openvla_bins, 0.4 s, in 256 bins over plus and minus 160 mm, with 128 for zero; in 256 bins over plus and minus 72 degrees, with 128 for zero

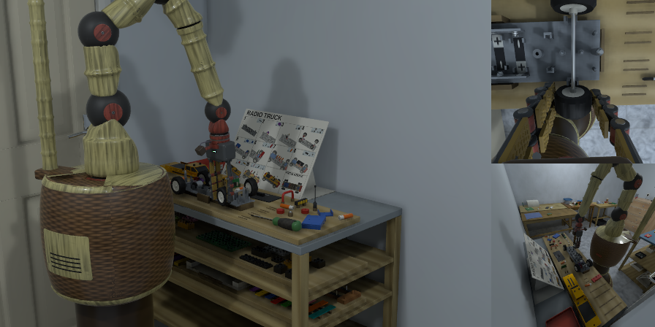R -71 99 2156, 6 96 28, 69 17 -70, 47. Camera 697, -1 -97 -25

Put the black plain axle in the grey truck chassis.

130 132 130 128 128 129 85
